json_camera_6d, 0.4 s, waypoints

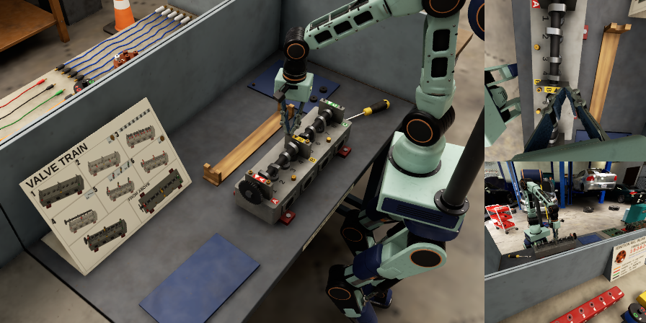R 141 -101 1440, 0 70 71, -95 -22 22, 13. Base. Camera 1140, 0 -70 -72
{"arm": {"position": [0.141, -0.101, 1.440], "rotation": [-0.307, 0.680, -0.666, -0.952, -0.216, 0.218], "gripper": 0.013}, "base": [0.000, 0.000, 0.000]}

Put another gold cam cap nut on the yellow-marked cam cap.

{"arm": {"position": [0.141, -0.098, 1.447], "rotation": [0.562, 0.586, -0.584, -0.827, 0.408, -0.387], "gripper": 0.013}, "base": [0.000, 0.000, 0.000]}
